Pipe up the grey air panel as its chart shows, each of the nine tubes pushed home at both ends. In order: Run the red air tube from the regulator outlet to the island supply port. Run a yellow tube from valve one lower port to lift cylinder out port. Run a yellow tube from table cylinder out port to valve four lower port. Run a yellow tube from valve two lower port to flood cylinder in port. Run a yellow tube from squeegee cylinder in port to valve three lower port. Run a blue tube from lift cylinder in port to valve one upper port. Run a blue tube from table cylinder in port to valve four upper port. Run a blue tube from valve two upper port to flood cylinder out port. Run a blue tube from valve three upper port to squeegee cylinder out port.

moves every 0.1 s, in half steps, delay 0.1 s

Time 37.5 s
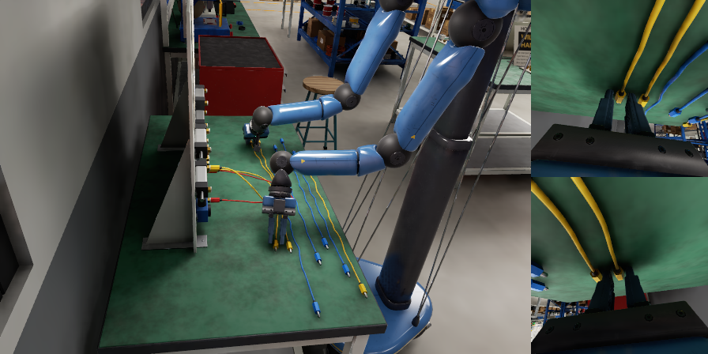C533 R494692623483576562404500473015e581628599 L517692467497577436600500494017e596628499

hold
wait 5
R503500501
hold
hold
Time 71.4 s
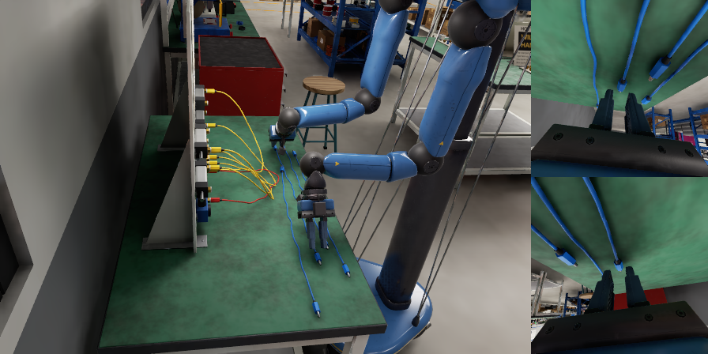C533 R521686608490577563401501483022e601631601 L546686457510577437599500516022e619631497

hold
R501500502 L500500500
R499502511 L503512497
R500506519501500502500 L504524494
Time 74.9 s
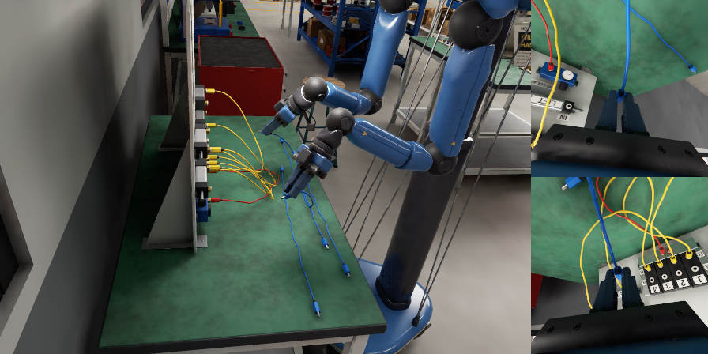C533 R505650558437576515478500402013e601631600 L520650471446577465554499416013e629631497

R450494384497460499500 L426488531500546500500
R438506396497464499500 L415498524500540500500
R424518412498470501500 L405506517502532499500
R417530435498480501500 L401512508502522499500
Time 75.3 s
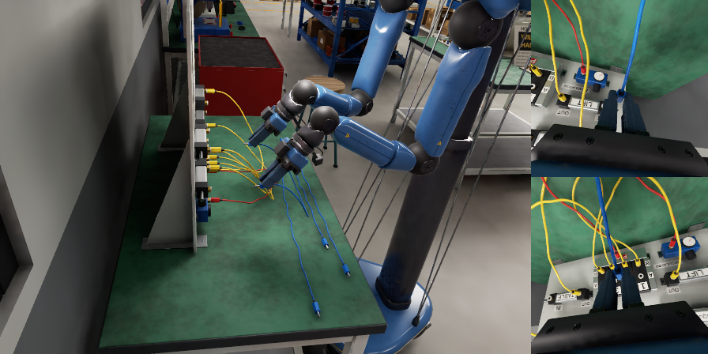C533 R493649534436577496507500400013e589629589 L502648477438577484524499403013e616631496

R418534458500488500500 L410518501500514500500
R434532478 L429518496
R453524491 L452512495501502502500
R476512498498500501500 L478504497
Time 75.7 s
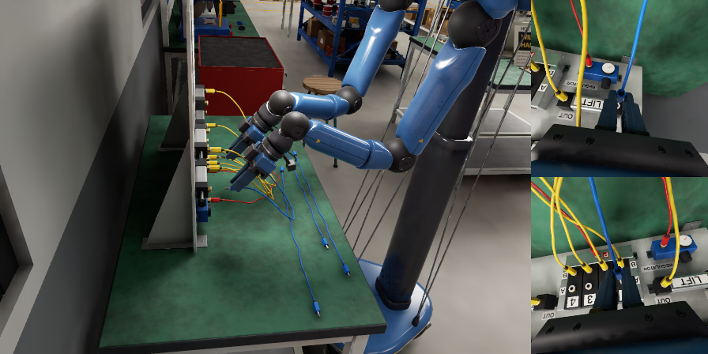C533 R477656525436577491515501401013e578624580 L484652477437577491515500401013e599628493

hold
hold
L503500501
hold
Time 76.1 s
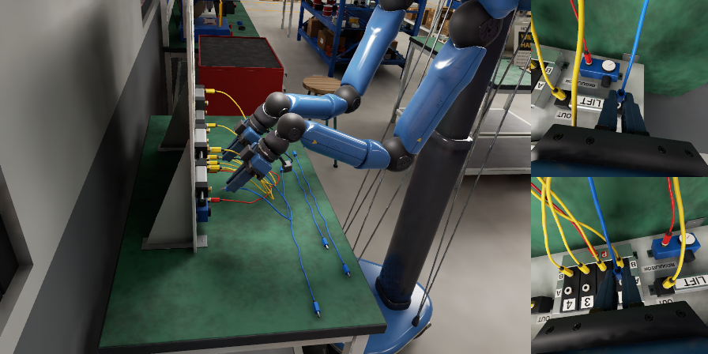C533 R476657525436576490515500401013e575623579 L483652477436576491514500401013e596628493

hold
R498500501
R498500501
hold
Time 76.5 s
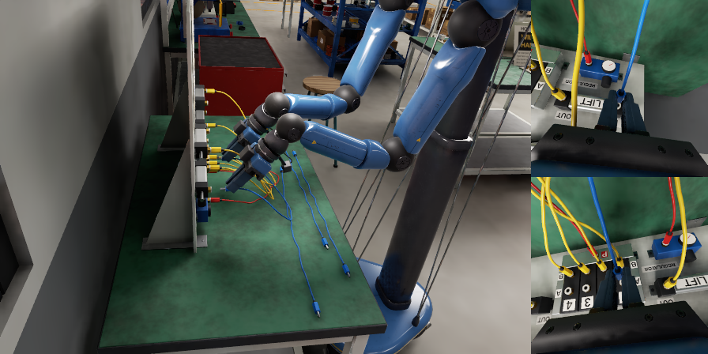C533 R475657525436576490515500401013e575623579 L482653477436576491514500401013e596628493

hold
hold
hold
R489500499 L488500496
R478500497499500498500 L478500492
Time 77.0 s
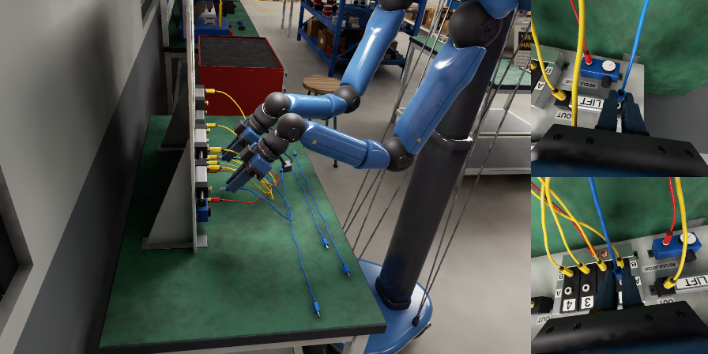C533 R475657525436576490515500401013e575623579 L482652477436576491514500401013e596628493

R475500496 L477500493
R478498497 L477498495
R480498498 L480498496
R480498498 L480498498
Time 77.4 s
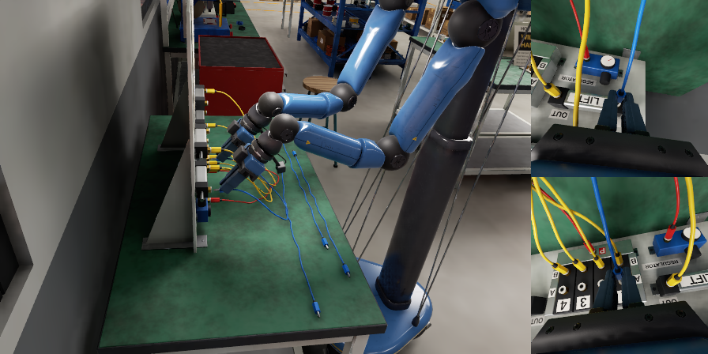C533 R470657524437577490515500401013e571621577 L477653475436577491514500401013e592626492

R480498498 L480498498
R477500499 L475500496
R470500499 L471500495
R472500499 L473500494
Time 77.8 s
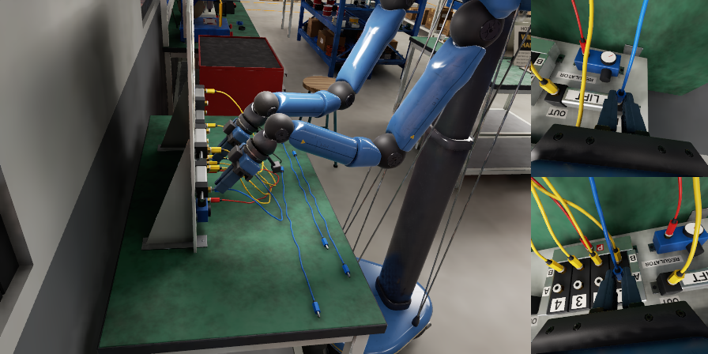C533 R467657523437577490515500401013e568618576 L474653475437577491514500401013e588625492

R472500497 L470500493
R470500498 L470500493499498503500
L475500496
hold
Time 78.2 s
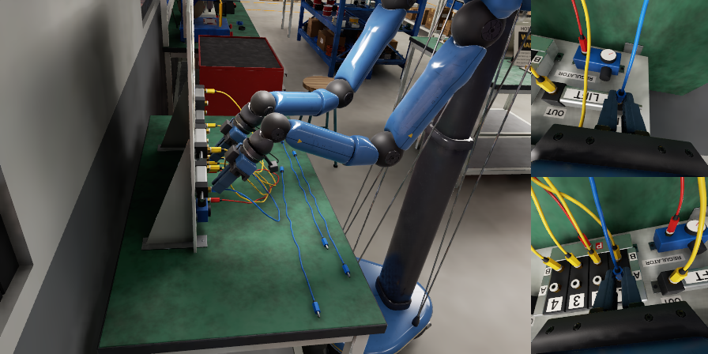C533 R466657523438578490515500401013e566617575 L473653475437577491514500401013e586624491

hold
hold
R487500500 L486500496
R496500501 L497500497
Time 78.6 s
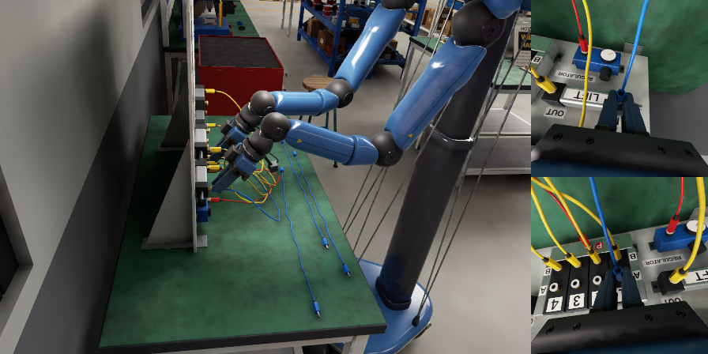C533 R466657523438578490515500401013e566617575 L473653475437578491514500401013e586624491

R501500504 L502500499
R503500503 L504498499
hold
L502498499
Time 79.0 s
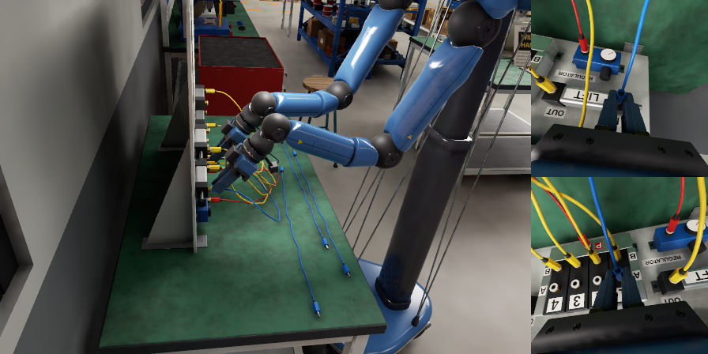C533 R466657523437577490515499401013e568619576 L473653475436577491514500401013e588625492

hold
hold
R503500503502502499510 L504498501500498500510
R504500505502502499509 L504498501499498498509
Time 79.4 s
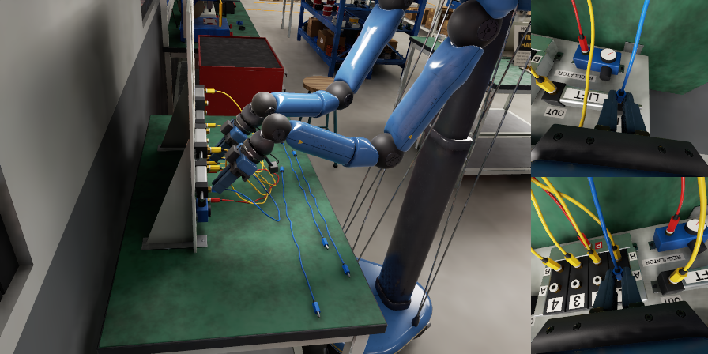C533 R466657523437577490515499401013e568619576 L473653475436576491514500401013e588625492

L504498501499500498500
R503500503500500500500
hold
hold
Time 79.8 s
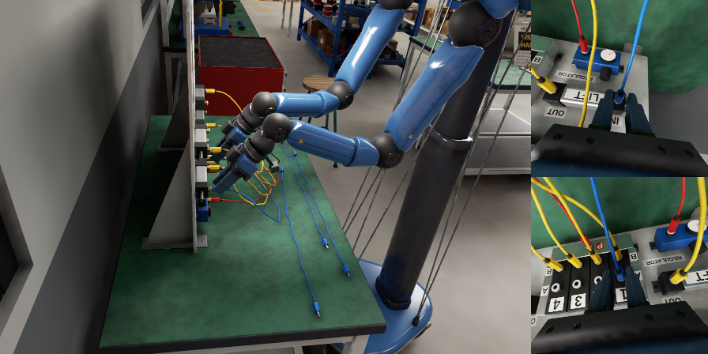C533 R466657523437577490515500401022e568619576 L474652475437577491514500401022e588625492

R504498501 L502500499
R518488502 L520488502
R535474505 L544474506
R558464508 L571468510
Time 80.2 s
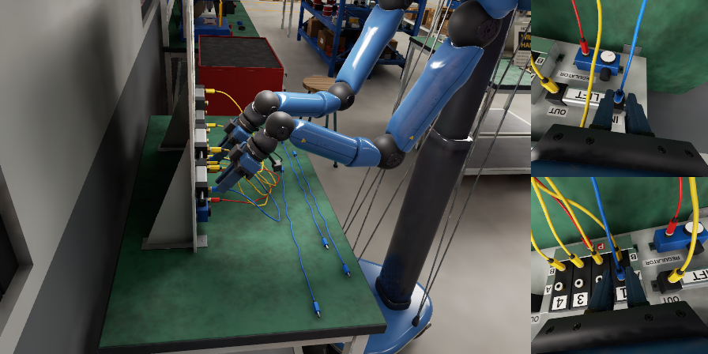C533 R469656524437577490515500401022e569619577 L477651475437577491514500401022e590625492

R575464511 L591470514
R589470512 L596482510500496500500
R592478516500504500500 L589496500500492500500
R589494525500514500500 L581512477500480500500
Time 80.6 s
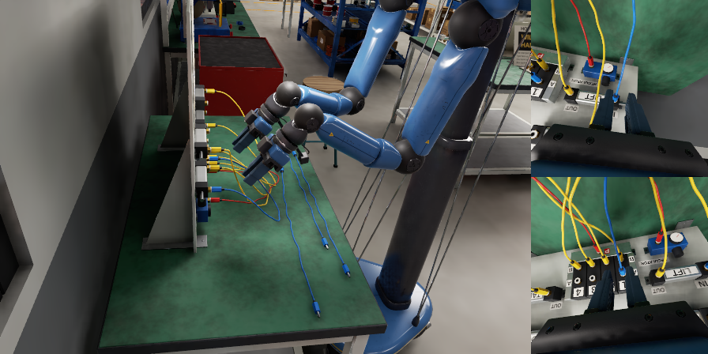C533 R486648526437577490515500401022e580625581 L496646477437577489516500401022e604630494

R583510533502526499500 L578526455500464500500
R572522539502536499500 L569532441500456500500
R563528544500542500500 L559534432500452500500
R555534545500544500500 L552536428500448500500
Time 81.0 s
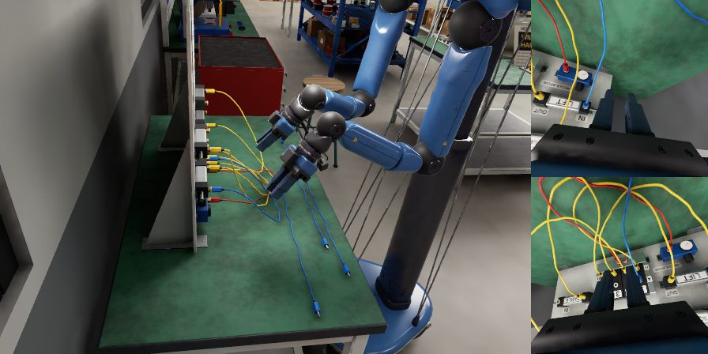C533 R502650533436577502497500400022e591629588 L511650469441577475538500408022e620631496

R549536545500546500500 L547536427499448498500
R542538545500546500500 L541534427499450498500
R538538544502546499500 L538536426498450501500
R537538542501544497500 L537536427498450501500
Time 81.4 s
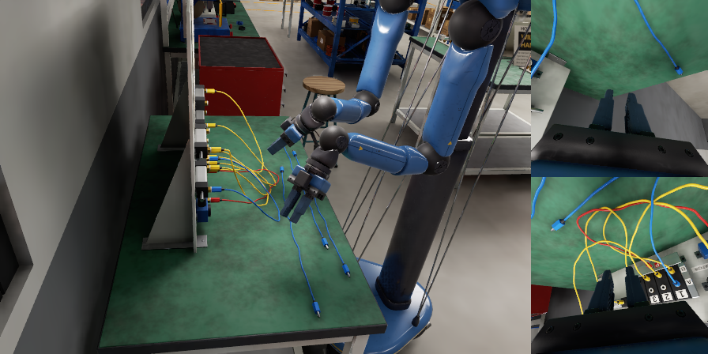C533 R514659545441577526460499409022e596630591 L522659451457577453574500433022e624631497

R536540543500544500500 L537536427500448500500
R534542545500546500500 L537538427500448500500
R534544545500546500500 L537540427499450498500
R532548544499544498500 L534544425499450498500
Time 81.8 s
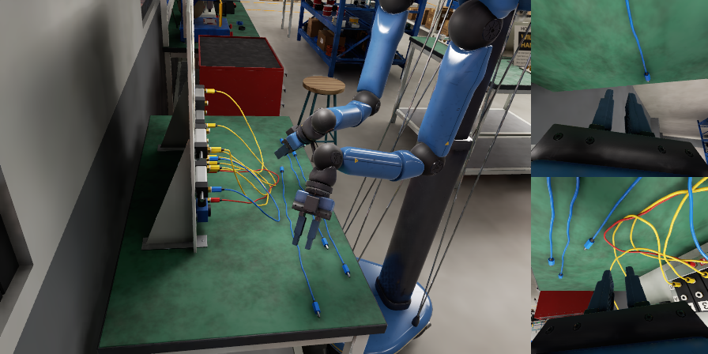C533 R521668555453577544431500428022e597630592 L531668434478577440594500466022e620631496

R528550545499542498500 L533548428500450500500
R521552544500540500500 L528550434500454500500
R515552537500534500500 L525550441499460498500
R508544529500524500500 L516546454500468500500
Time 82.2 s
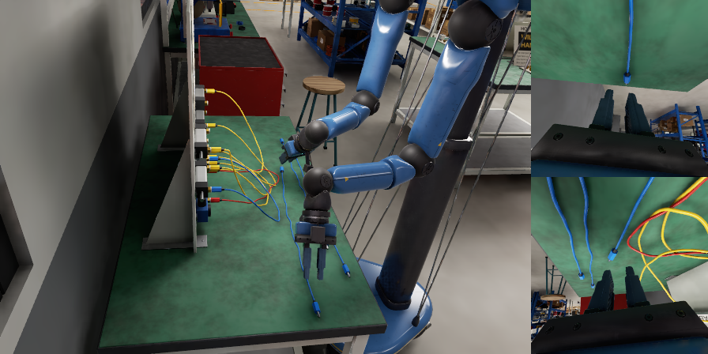C533 R527680564470577557412500453022e597630592 L538679419501577436600500502022e611631492

R503534520500516500500 L509538472500478500500
R501520510 L504520486500490500500
hold
R501498502500500500500
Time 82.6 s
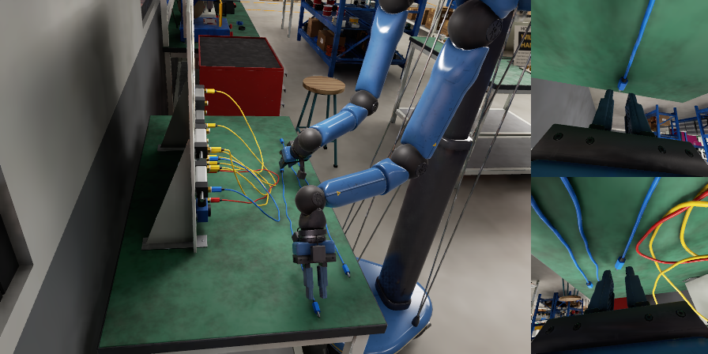C533 R527686568476577560407500462022e595630592 L540686413510577437599500516022e604629487

L501500502
R500500500
L500500500
R496502501500506500506 L501502502
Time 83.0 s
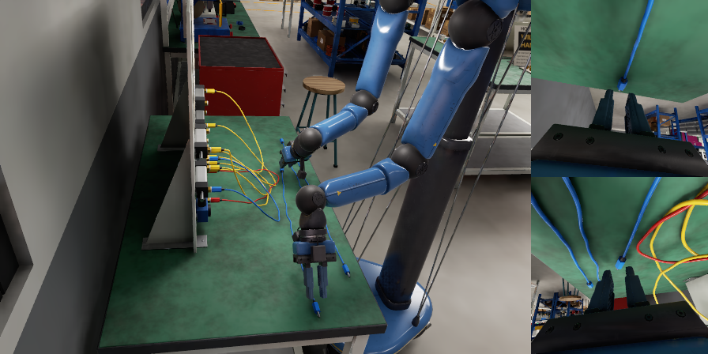C533 R527686568476576560407500462022e595630592 L540686413510577437599500516022e604629487

R494504506500518500500 L502506506
R493510511499520498500 L503512503
R494518513499512498500 L503518495
R496522512 L503522491
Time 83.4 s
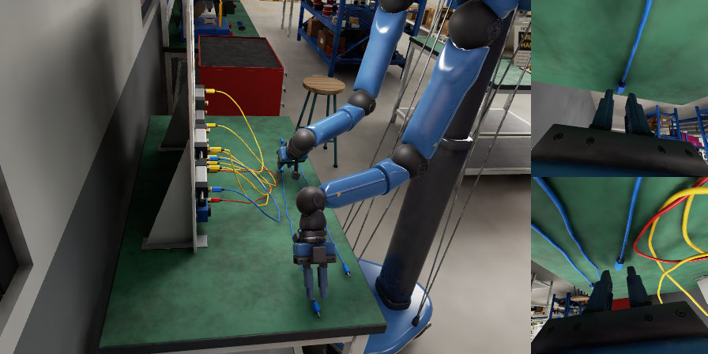C533 R526688570483577562404501473028e592629590 L540688414510577437599500515022e604629488

R497522511 L503522489
R499518509 L503518491
R501510504 L501510496
L500504500
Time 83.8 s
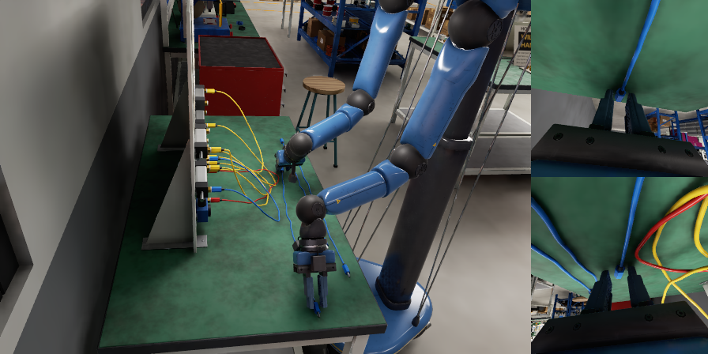C533 R525692572484577562404501474028e591629590 L541692412510577437599500516022e603629486

R500500500
hold
R500500500500500500472 L500500500500500500478
hold
L500498500
hold
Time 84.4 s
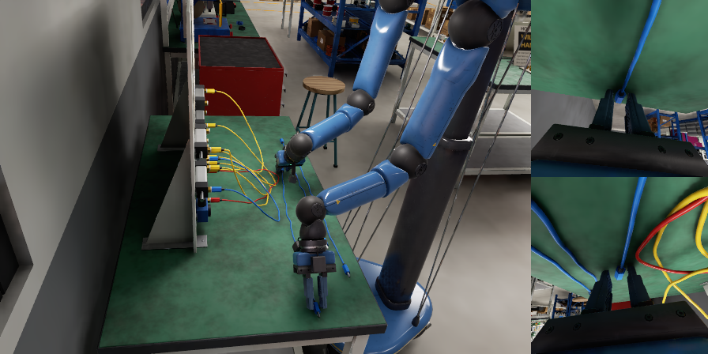C533 R525692572483577562404501473022e591629590 L541692412510577437599500515022e603629486

hold
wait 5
R503498501
hold
hold
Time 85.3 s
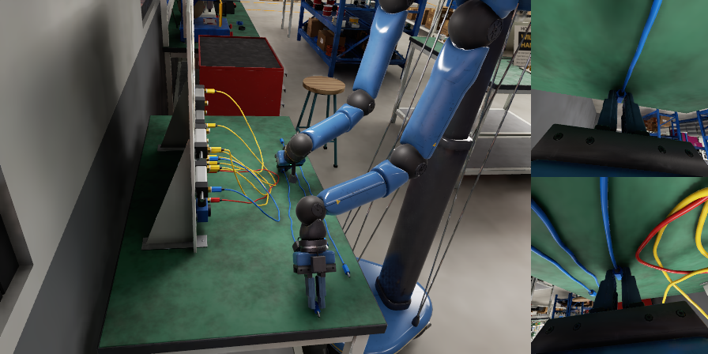C533 R526692572484577562404501474013e592629590 L541692412510577437599500515013e603629486

hold
R501486497500498500500 L508476506
R504472499 L518452511
R507460502500496500500 L536448513500502500500
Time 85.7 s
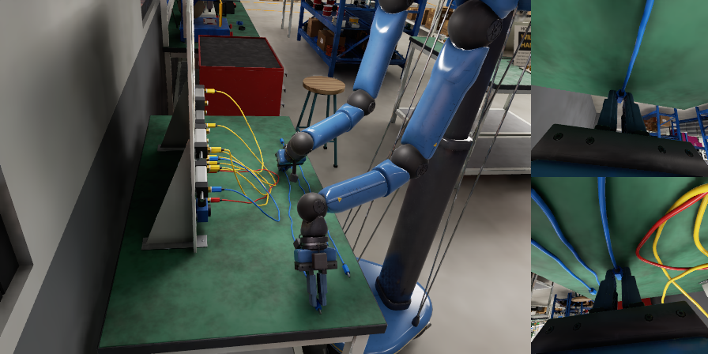C533 R526690572483577562404501473013e592629590 L542689412510577437599500515013e604629487

R508452506501490502500 L549452515498504501500
R508444512500484500500 L553468518498508501500
R506438517500478500500 L546480525499510498500
R505438521502474499500 L534478544499516498500
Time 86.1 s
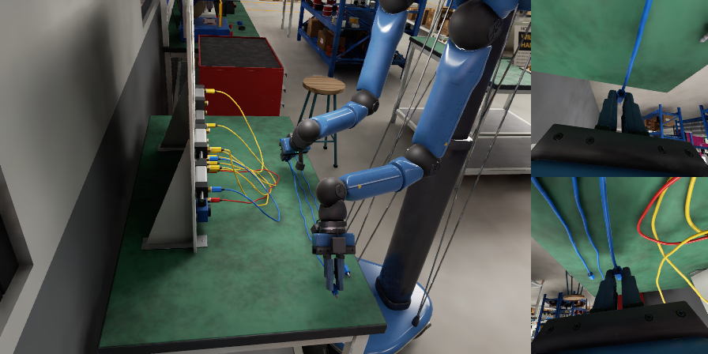C533 R527679573477577559407500464013e597631594 L552680416507577436599500511013e616631493

R504444524502470499500 L518468566500526500500
R501450527500468500500 L501456586500532500500
R498454530501468502500 L487448599500536500500
R493460530503470501500 L476448605500538500500
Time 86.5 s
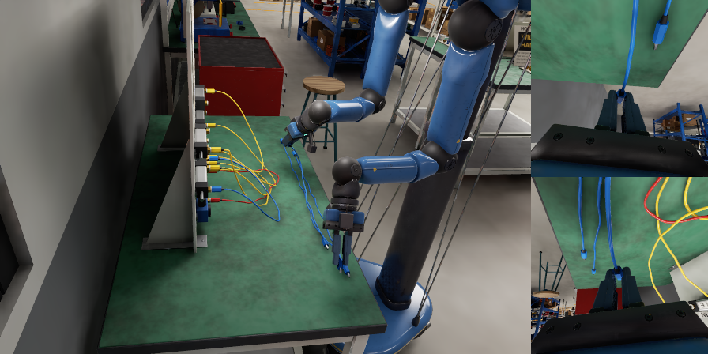C533 R528667579464577552418500443013e605631603 L554672432494576436600500490013e630631500

R486464528502470499500 L470452607500538500500
R477468525500468500500 L462460606502536499500
R470472525500468500500 L456466608502536499500
R467474526501468502500 L450470610500536500500
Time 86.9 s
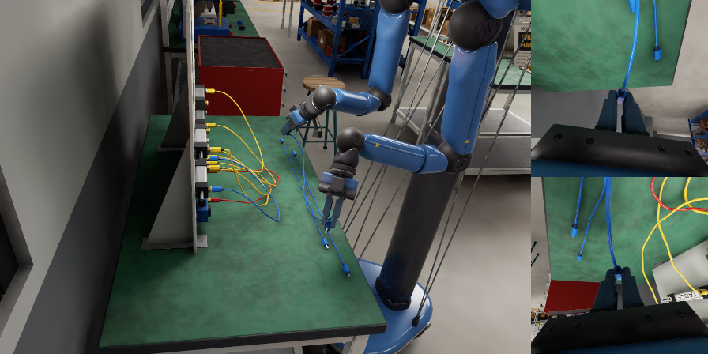C533 R524659585452577542434500425013e612631609 L547662456476576440593500463013e640630499

R463476527501470502500 L448474608500534500500
R461478528500470500500 L444476610502534499500
R456480527500468500500 L443480612502534499500
R452482527501468502500 L440482611502532499500
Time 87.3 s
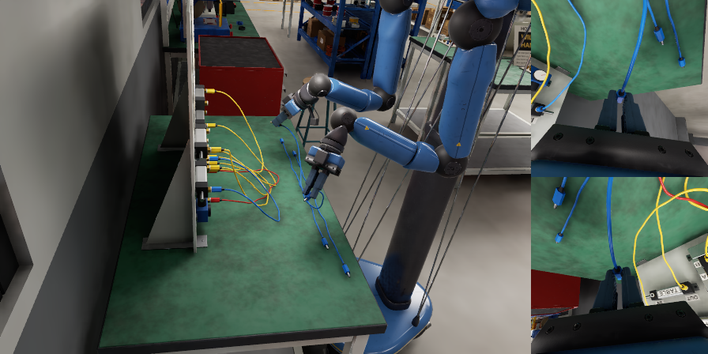C533 R515654591444577530454500411013e617631609 L536656480461576448580499440013e635630494

R448484526501468502500 L440484609502532499500
R444486527500468500500 L438486610502532499500
R441488526500470500500 L436488610502532499500
R439490525500470500500 L436490610500532500500
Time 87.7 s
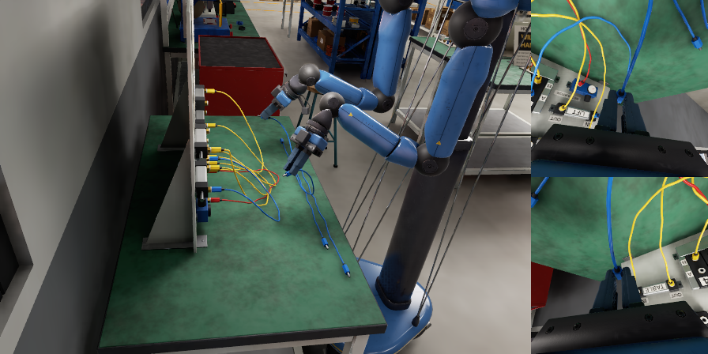C533 R503651597438577515477500403013e615631606 L522652504450577459563499422013e623631496

R436492524500470500500 L435490608500532500500
R431494521500472500500 L431492608502532499500
R430496519500474500500 L427494605503530501500
R431500515500478500500 L424498599503528501500
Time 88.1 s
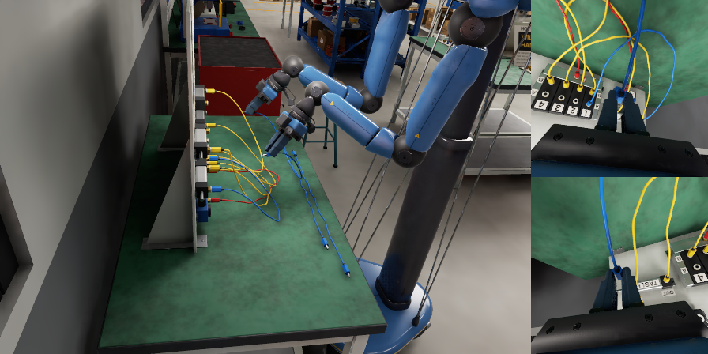C533 R488649602436577501499500400013e603631603 L508651527442577472543499410013e609630504

R431504508501482502500 L419502597502528499500
R434506505501486502500 L412506589500528500500
R440508503500490500500 L408512579500526500500
R449508500500494500500 L410520560503520501500
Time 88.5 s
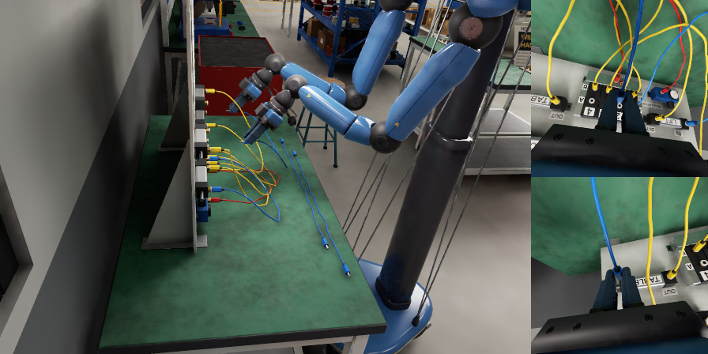C533 R475650603436577493511500401013e589630604 L492651545438577482526499404013e594625514

R457508498500496500500 L414524539503514501500
R467506496 L430522519
R477504495 L451518506500504500500
R491502497 L475510500
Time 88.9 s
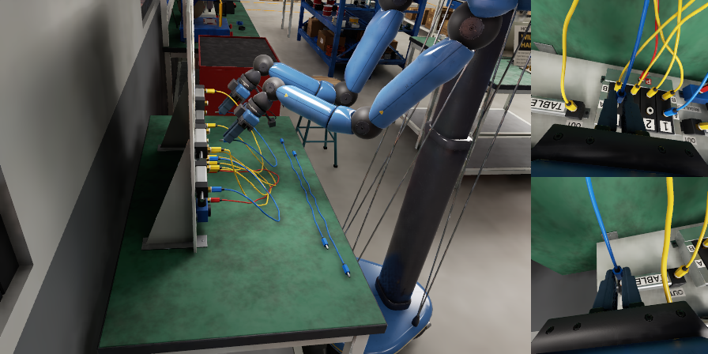C533 R464653603437577490515500401013e579628605 L472657555437577490515499401013e580618521

hold
hold
hold
hold
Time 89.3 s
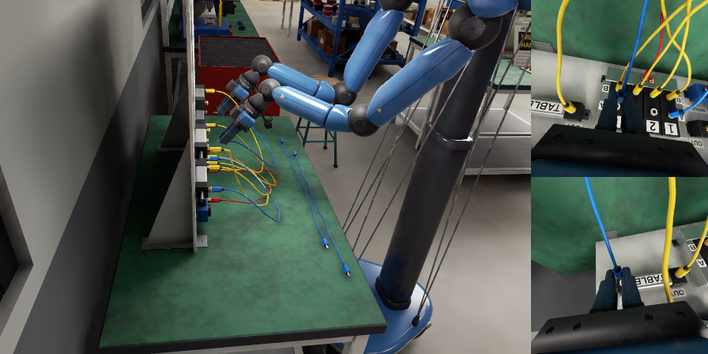C533 R463653603437577491515500401013e578627605 L471658554437577490515499401013e578616521

hold
R487498498 L489498497502500499500
R478498497 L477496495503500501500
R475498496 L475496496
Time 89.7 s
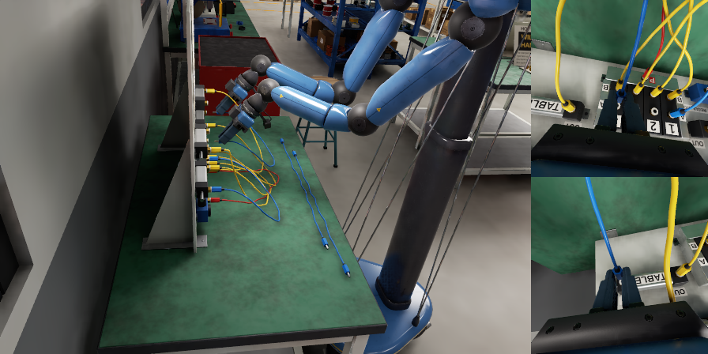C533 R462652602437577491515500401013e577627605 L469657554437577491515500401013e577616521

R478498497 L480500496
R480498498 L480498496
R482500498 L482498496
R480498496 L480498496
